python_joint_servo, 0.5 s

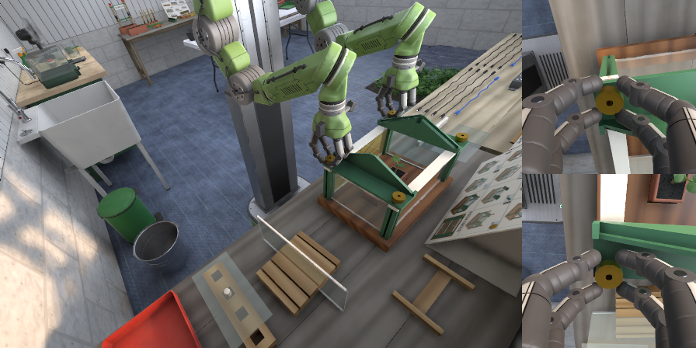R joints -8 -18 40 93 116 152 120, 415 -150 203, 0 0 -100, 100 7 0, 13, tips 19 -15 147, 18 14 146, -18 15 146, -18 -15 146. L joints -8 -22 48 86 60 -148 -122, 415 149 202, 0 0 -100, 99 -17 0, 12, tips 18 14 147, 18 -14 146, -18 -14 146, -18 14 147. Torso joints 836. Base. Camera 753 -567 661, -64 36 -68, 61 78 -17
right.servo_j([-0.139, -0.313, 0.692, 1.623, 2.031, 2.658, 2.103])
right.gripper.move(0.013)
right.move_thumb(0.019, -0.015, 0.147)
right.move_index(0.018, 0.014, 0.146)
right.move_middle(-0.018, 0.015, 0.146)
right.move_ring(-0.018, -0.015, 0.146)
left.servo_j([-0.144, -0.387, 0.841, 1.506, 1.043, -2.575, -2.125])
left.gripper.move(0.012)
left.move_thumb(0.018, 0.014, 0.147)
left.move_index(0.018, -0.014, 0.146)
left.move_middle(-0.018, -0.014, 0.146)
left.move_ring(-0.018, 0.014, 0.147)
torso.move(0.836)
base.move(0.000, 0.000, 0.000)

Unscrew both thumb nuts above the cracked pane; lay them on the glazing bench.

right.servo_j([-0.142, -0.220, 0.523, 1.737, 1.925, 2.772, 2.786])
right.gripper.move(0.000)
right.move_thumb(0.019, -0.006, 0.146)
right.move_index(0.018, 0.007, 0.147)
right.move_middle(-0.018, 0.008, 0.146)
right.move_ring(-0.018, -0.009, 0.146)
left.servo_j([-0.145, -0.318, 0.713, 1.601, 1.114, -2.662, -2.832])
left.gripper.move(0.000)
left.move_thumb(0.018, 0.006, 0.147)
left.move_index(0.018, -0.006, 0.147)
left.move_middle(-0.018, -0.007, 0.146)
left.move_ring(-0.018, 0.013, 0.147)
